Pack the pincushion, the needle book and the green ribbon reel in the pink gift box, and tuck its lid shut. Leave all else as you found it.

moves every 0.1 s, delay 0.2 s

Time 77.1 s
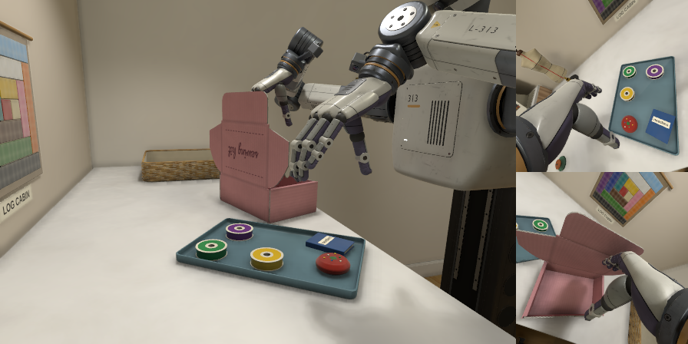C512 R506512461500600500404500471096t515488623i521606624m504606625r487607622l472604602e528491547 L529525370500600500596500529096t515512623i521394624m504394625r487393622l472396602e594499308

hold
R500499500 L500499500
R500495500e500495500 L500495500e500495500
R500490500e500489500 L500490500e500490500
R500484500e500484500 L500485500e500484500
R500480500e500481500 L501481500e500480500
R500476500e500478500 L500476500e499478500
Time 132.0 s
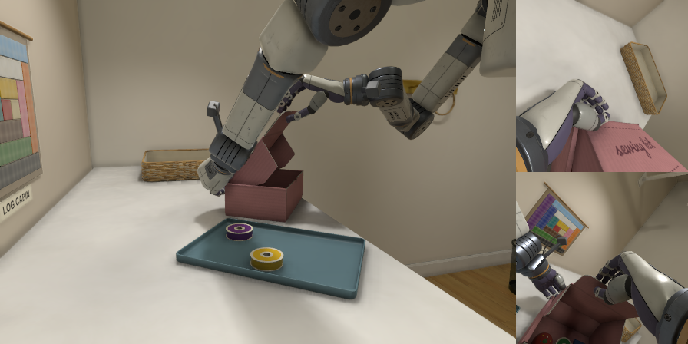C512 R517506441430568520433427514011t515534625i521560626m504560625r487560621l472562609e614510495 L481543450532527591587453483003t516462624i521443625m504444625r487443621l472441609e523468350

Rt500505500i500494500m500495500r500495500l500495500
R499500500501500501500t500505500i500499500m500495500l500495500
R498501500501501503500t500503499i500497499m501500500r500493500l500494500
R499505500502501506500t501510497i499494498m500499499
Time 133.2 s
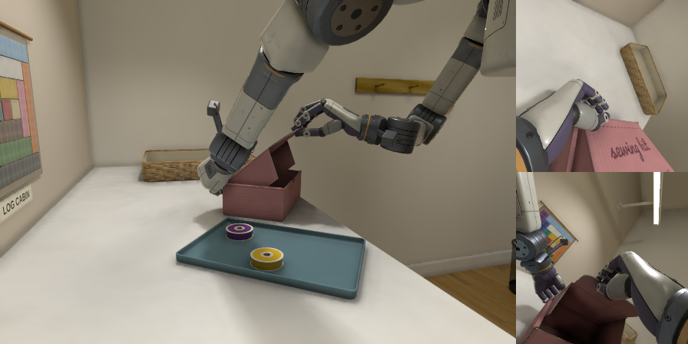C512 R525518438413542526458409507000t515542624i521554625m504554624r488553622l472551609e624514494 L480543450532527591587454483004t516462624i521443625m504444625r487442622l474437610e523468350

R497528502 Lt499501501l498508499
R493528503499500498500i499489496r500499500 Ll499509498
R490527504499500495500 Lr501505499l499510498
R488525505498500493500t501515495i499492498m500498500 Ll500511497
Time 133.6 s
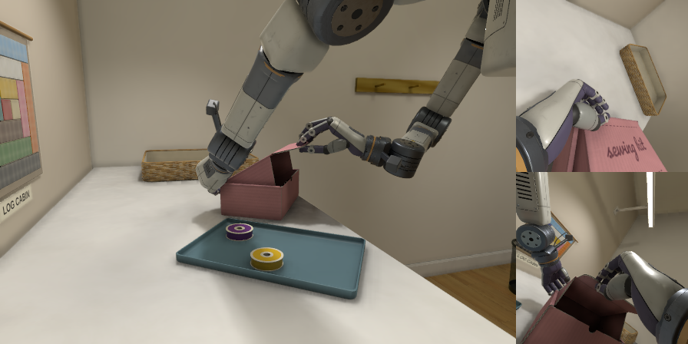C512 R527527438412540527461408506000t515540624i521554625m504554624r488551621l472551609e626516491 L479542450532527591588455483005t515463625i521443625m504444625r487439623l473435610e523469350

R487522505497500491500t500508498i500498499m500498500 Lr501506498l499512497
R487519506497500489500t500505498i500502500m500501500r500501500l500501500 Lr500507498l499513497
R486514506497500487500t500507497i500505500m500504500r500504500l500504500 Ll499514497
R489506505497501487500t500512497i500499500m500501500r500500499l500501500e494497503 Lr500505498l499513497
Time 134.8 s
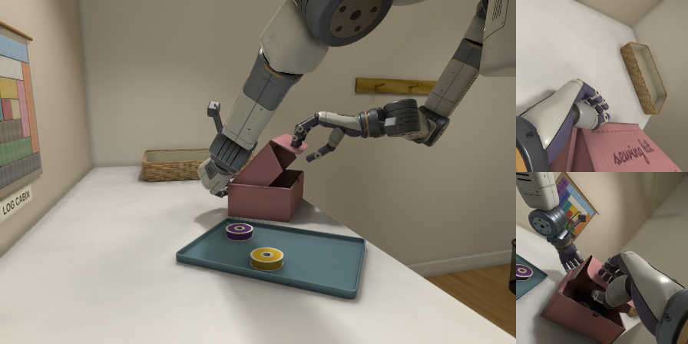C512 R528524438441579518423439518033t515525624i521577625m504569625r488569621l472571609e623514493 L481543450532527591587453483005t515463625i521443625m504444625r488443621l470448607e523469350

R491471504486496494500e489492509 Ll501494502
R489474505485495498500t500492500i500504500m500507500r500507500l500508500
R490479505486495499500t500482500i500516500m500517500r500513501l501515500 Ll501497501
R491483505489496500500m500516500r500513500
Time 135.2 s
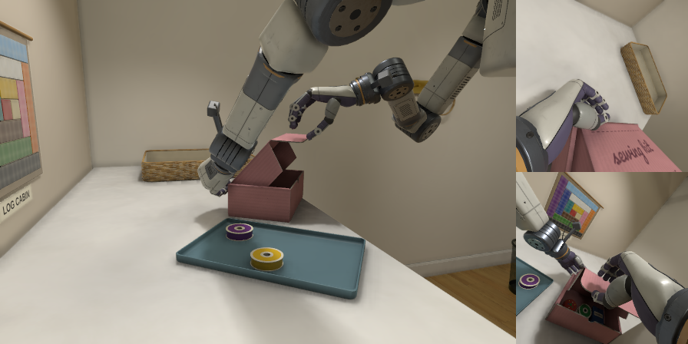C512 R525511439449586497416451523039t515520624i521574625m504574625r488574622l472577610e619511496 L481543450532527591587453483005t515463625i521443625m504444625r488443621l472442609e523468350

R495490503493498500500i500509500r500510500
R498496501r500506499
Rl500502500
hold
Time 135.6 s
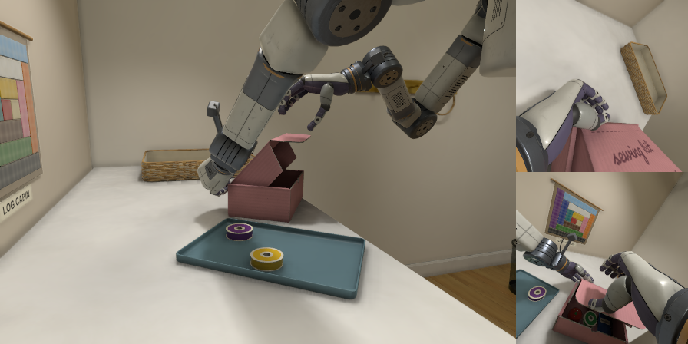C512 R523508439449585488415453525065t515507624i521587625m504587625r488587622l473587609e618510499 L481543450532527591587453483005t515463625i521443625m504444625r488443621l472441610e523469350

Rl499502500
R498504502500499500500 L503500499500499500500
R494510505500498500500 L507500498500497500500
R488513508500498500500 L508500497500497500500
R483510507 L505500498
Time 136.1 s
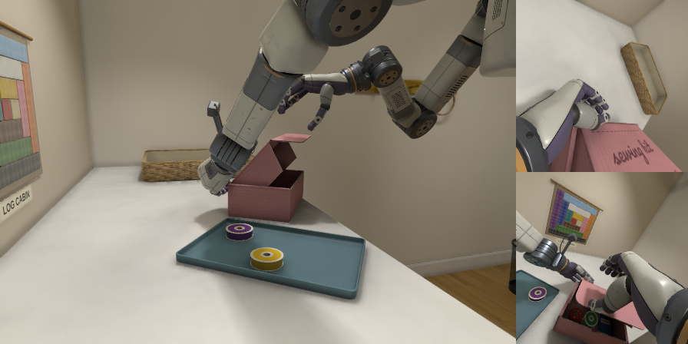C512 R522508440449585488415453524065t515506624i521587625m504587625r488588621l472590609e619509500 L482543450532527591587453484005t515463625i521443625m504444625r488443621l472441610e524470347

R486509504500499499500
R495514501e500499502
R500520501499500496500
R499523501498500493500
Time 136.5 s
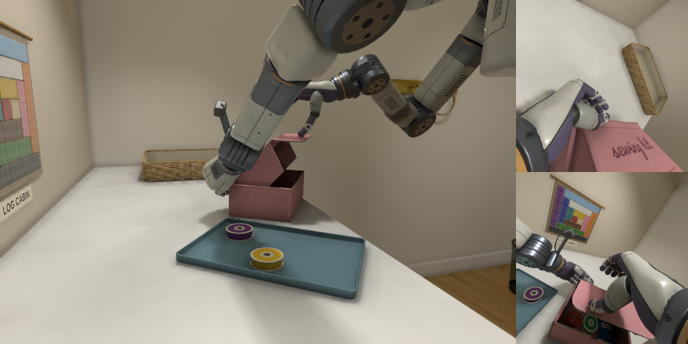C512 R517514442450586487414454523065t515507624i521587625m504587625r488588621l472590609e618509501 L483543449530527592587453486005t515463625i521443625m504444625r488443621l472441610e525471345

R494523502498500491500t499500500
R490523502498500490500
R489520503498500491500 Ll500501499
R490516503498500492500t499500500
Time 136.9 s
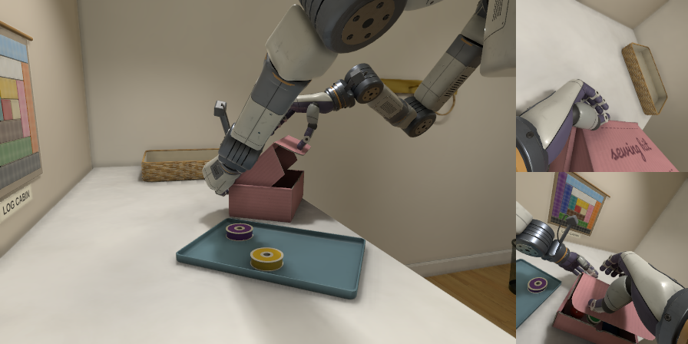C512 R516522442459590484410463524065t516507624i521587625m504587625r488588621l472590609e617508500 L483543449530527592587453486005t515463625i521443625m504444625r488443621l472441610e525471345

R491511503498500494500
R491510503498500495500
R491511503499500494500t498502500
R490512503499500494500t498503500 Ll500501500
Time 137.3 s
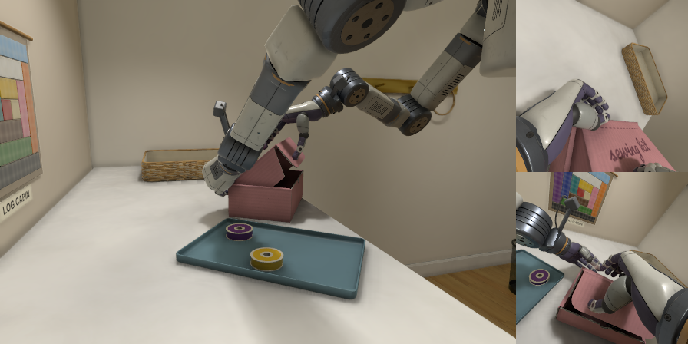C512 R513529443470593481406475525067t516505624i521587625m504587625r488588621l472590609e613507499 L483543449530527592587453486005t515463625i521443625m504444625r488443621l472441609e525471345

R491511502499500494500t498504500
R492511502499500495500
R494511502499500497500t499506500e495497499 Ll500502500
R496513501500501501500t499506501e501501500
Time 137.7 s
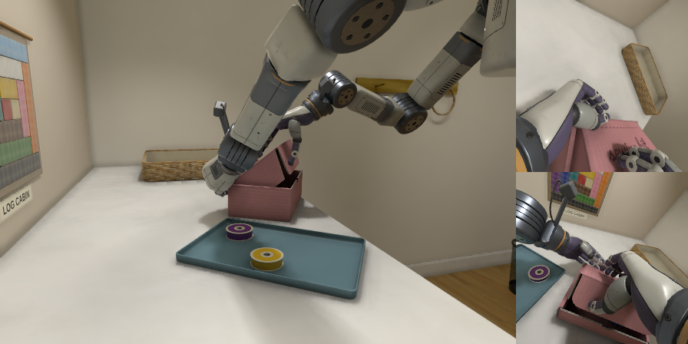C512 R510533444478595479404484525068t515504624i521587625m504587625r488588621l472590609e609506498 L483543449530527592587453486005t515463625i521443625m504444625r488443621l473440609e525471345

R500514501501501505500t499506501e509506499 Ll499503500
R505514499503500509500t500507501
R507513499503500512500 Ll499503499
R507513498503500513500t500507500
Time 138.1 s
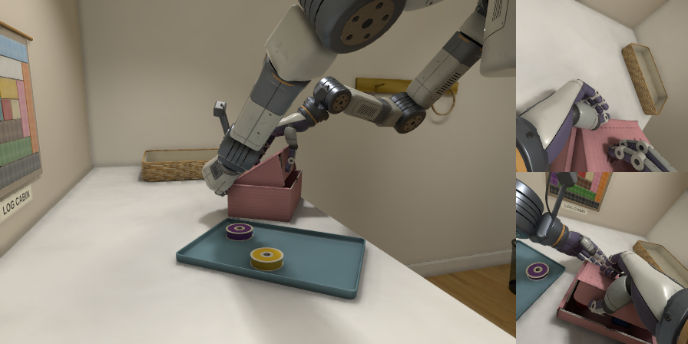C512 R509538444474595480405479525067t514505625i521587625m504587625r488588621l472590609e612507498 L483543449530527592587453486005t515463625i521443625m504444625r488443621l473440610e525471345

R506510498503500510500t500504500i500497500m500499500r500493500l500493500 Ll499503499
Rt500506500i500495500m500496500
Rt501509500i500494500m500495500r500498500 Ll499503499
R500502500500500501500t500506500i500498500m500497500 Ll499503499
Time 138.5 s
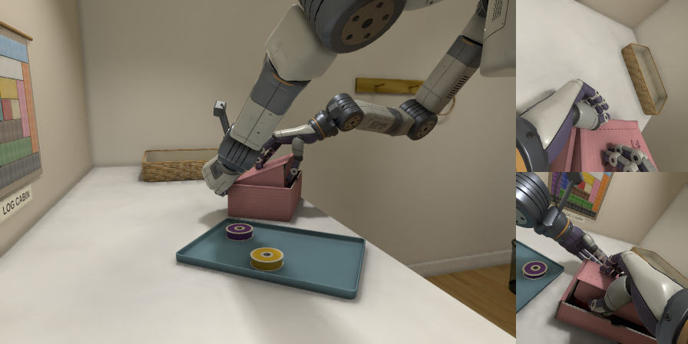C512 R511541444462591484409467524065t515507625i521585625m504588625r488587621l472584610e619511496 L483543449530527592587453486005t515463625i521443625m504444625r488443621l472441609e525471345

Rt500504500m500498500
Rt500501500i500502500
R500501500499500499500t500499500i500502500m500499500r500499500
R502500499498500494500i500502500
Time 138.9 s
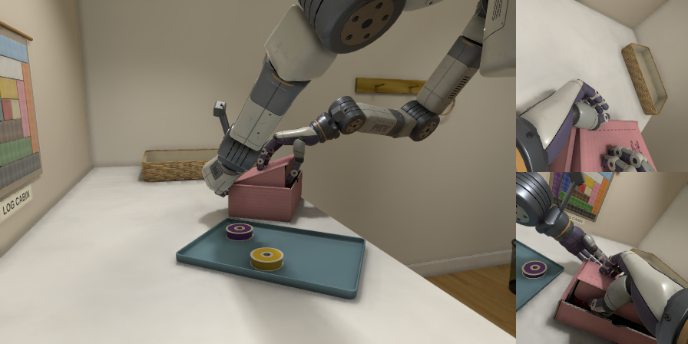C512 R511541444461591484409466524062t515507625i521582625m504587625r488586621l472583609e619511496 L483543449530527592587453486005t515463625i521443625m504444625r488443621l472442609e525471345

R505499499497500489500i500502500r500501500 Ll500502500
R505500499497500488500
R505502499497500489500t501506500i500499500m500496500l500501500
R506504498497500490500t501506500i500500501m500495500l500502500
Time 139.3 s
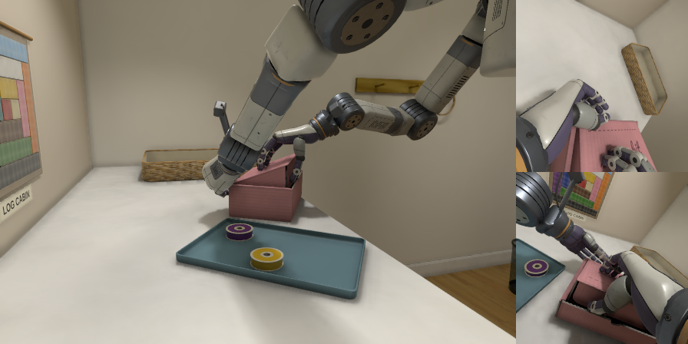C512 R513540444471594481406476524072t514502624i521585625m504591625r488591621l472583609e616510497 L483543449530527592587453486005t515463625i521443625m504444625r488443621l472442609e525471345

R507506498497500490500t501502500i500504500m500498500r499499500l500508499
R507509498497500490500t501500500i500506500m500499500r499500501l500509499 Ll501500500
R506509498498501492500t500496501i500509500m500502501r499504501l501507499 Ll501498500
R505509498498501495500t500496500l501504499
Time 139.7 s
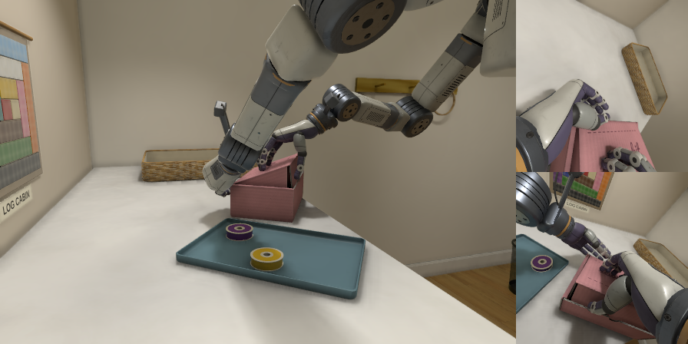C512 R515541443480596479404485525074t515502624i521588625m504594625r488593621l472589609e614508498 L483543449530527592587453486005t515463625i521443625m504444625r488443621l472443609e525471345

R505509498t500496500i500505500m499503501r499505500l500505498e501499501
R504510499m499503500e502500502
R502509499t500498500
R501510500r501500500
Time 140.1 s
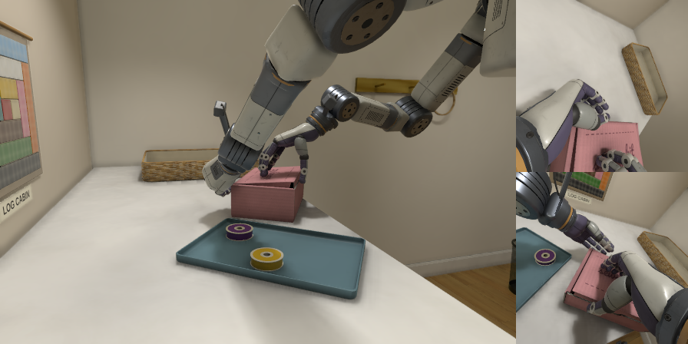C512 R517544442484596478404490526085t515497624i521596626m504598625r487598622l472596607e614508498 L483543449530527592587453486005t515463625i521443625m504444625r488443621l473441609e525471345

R500508500m499499500r500499500
Rr500499500
hold
Rm499499501r500498500
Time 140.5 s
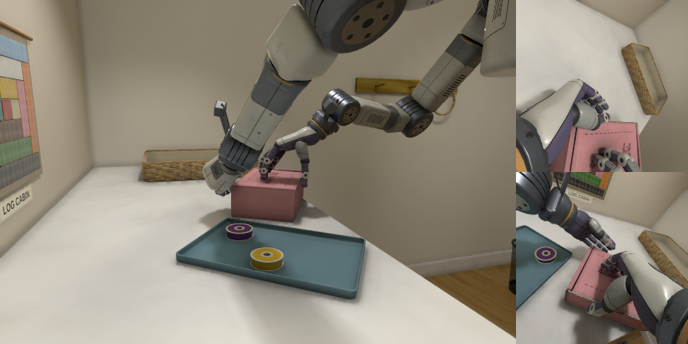C512 R517545442483596478404489526087t515496624i521597626m504598625r487599621l472598606e615509498 L483543449530527592587453486005t515463625i521443625m504444625r488443621l473441609e525471345

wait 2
R501497500m499499501r500498501 L495497494
R502487500 L491493487
R503470501r500500501 L486486475
R507458502t500494500i500506500m500506500r500507500l500505497 L486481468
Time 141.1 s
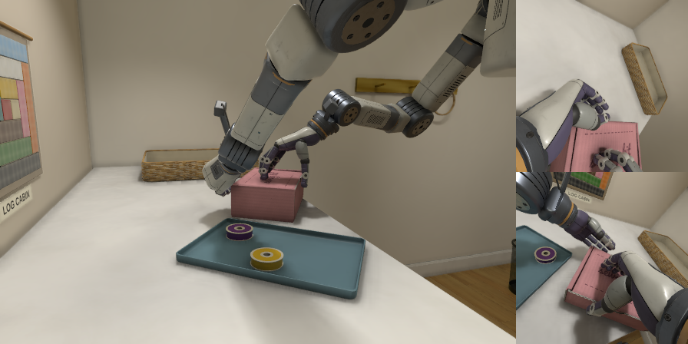C512 R517545443484596478404490526086t515496624i521597626m504598625r487597622l472598606e614508498 L482542448529527592587453486005t515463625i521443625m504444625r488443621l473441609e524469344

R517455507t500492499m501509500r500510499l500507496 L489476462
R526460511i500507499e506489521 L495474461
R531464514 L499472461
R531469515r500501500 L502474465t500505500i500495500m500494500r500494500l500494500
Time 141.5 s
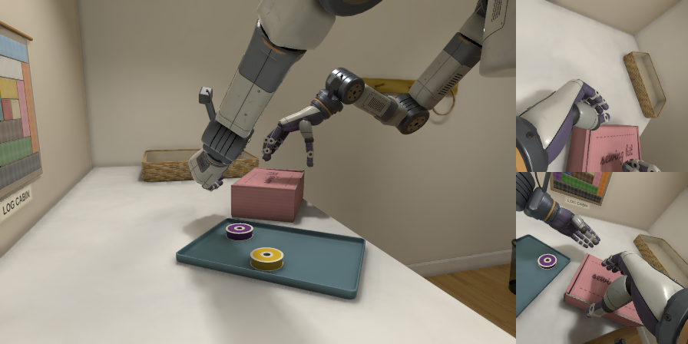C512 R522529444485596477404491526096t515489623i521603625m504604626r487605622l473601604e615505504 L477534434529527592587453486005t515463625i521443625m504444625r488443621l473441609e523458334

R526476512 L502479472t500517500i500483500m500484500r500485500l499488501
R519483509 L502485480t501528500i500474500m500472500r500472500l500476501
R510492504 L501493490t500535499i500466500m500469500r500465500l499469497
L500498497t500532498i500467499m500467500r500467500l497470493
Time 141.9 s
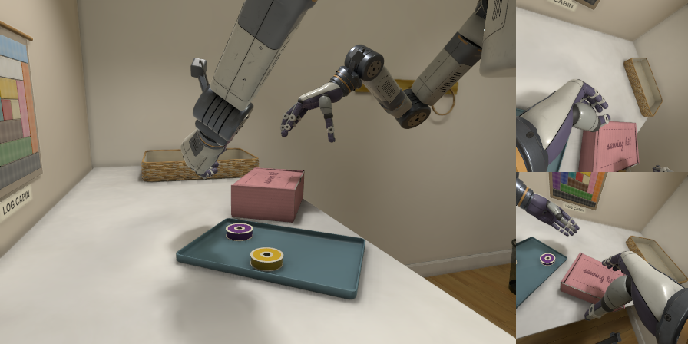C512 R533517450485596477404491526096t515488623i521604625m504606626r487607621l473602603e620502511 L478524421529527592587453486026t515474625i521432625m504433626r488432622l472432610e525449323

Lt500521497m500478499r500479499l501483494
Lt500510498l501491495
hold
Lm500499500
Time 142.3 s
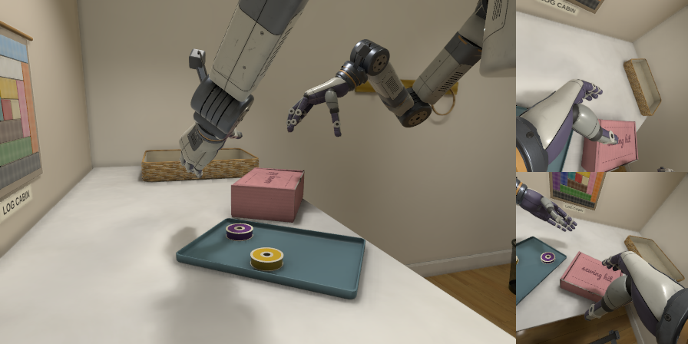C512 R535516451485596477404491526096t515488623i521604625m504606626r487607621l473602603e620502511 L478523420530527592587453486096t515511623i521395624m504395625r487394622l472398604e526448322

hold
hold
hold
hold
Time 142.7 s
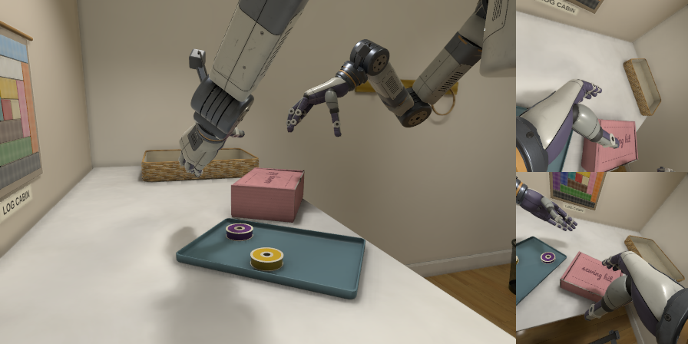C512 R535516450485596477404491526096t515488623i521604625m504606626r487607621l473602603e620502511 L478523420530527592587453486096t515512623i521394624m504394625r487393621l473399604e525448322

hold
hold
hold
hold
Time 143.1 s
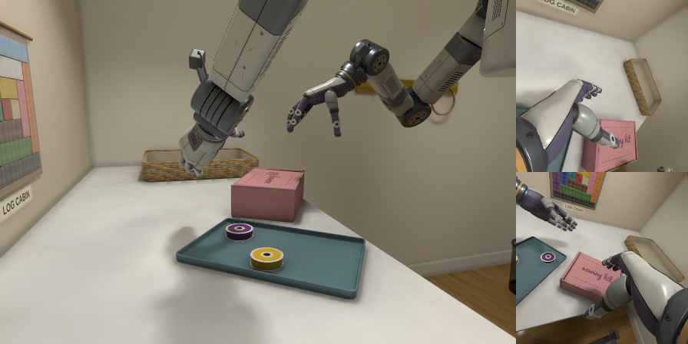C512 R535516450485596477404491526096t515488623i521604625m504606626r487607621l473602603e620502511 L478523420530527592587453486096t515512623i521394624m504394625r487393621l473399604e525448323

hold
hold
hold
hold
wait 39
done
